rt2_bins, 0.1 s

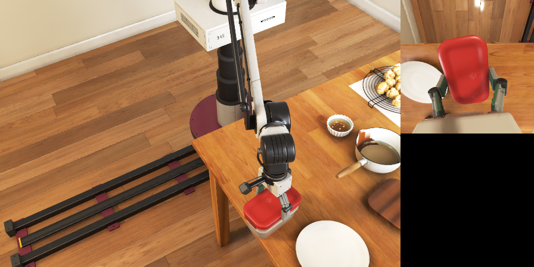R 854 -356 94, 0 0 -100, -99 -15 0, 94. Camera 1359 -767 1107, -63 26 -73, 46 88 -8

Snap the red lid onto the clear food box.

0 128 129 126 124 132 128 85
